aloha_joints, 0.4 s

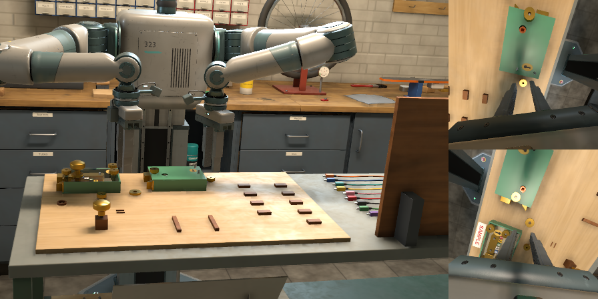R joints 86 40 -86 124 -92 93 -19, 493 -158 970, 0 0 -100, 97 23 0, 37. L joints 103 28 -111 134 -93 71 36, 413 96 944, 0 0 -100, -93 -36 0, 36. Torso joints 723. Base. Camera 2021 -291 1481, -93 24 -28, 23 97 7
[1.796, 0.483, -1.943, 2.338, -1.615, 1.246, 0.626, 0.28, 1.500, 0.693, -1.504, 2.160, -1.607, 1.620, -0.335, 0.29, 0.723, 0.000, 0.000, 0.000]

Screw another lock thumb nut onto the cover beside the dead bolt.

[1.793, 0.483, -1.945, 2.337, -1.619, 1.244, 0.626, 0.28, 1.503, 0.766, -1.522, 2.102, -1.616, 1.600, -1.214, 0.29, 0.724, 0.000, 0.000, 0.000]
